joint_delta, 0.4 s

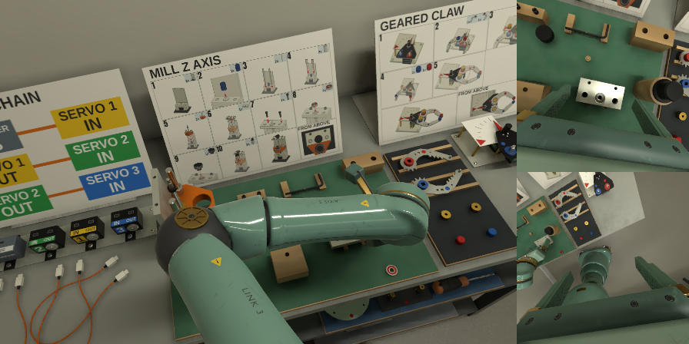R joints 140 42 -103 101 -99 124 -164, 423 -198 426, 0 0 -100, 0 -100 0, 110. L joints 82 38 -99 119 76 -100 -50, 462 150 82, 40 8 -91, 20 -98 0, 110. Torso joints 327. Base. Camera 137 304 737, 58 5 -82, -2 -100 -7

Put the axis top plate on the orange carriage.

L482497494486469514494501 B500500500
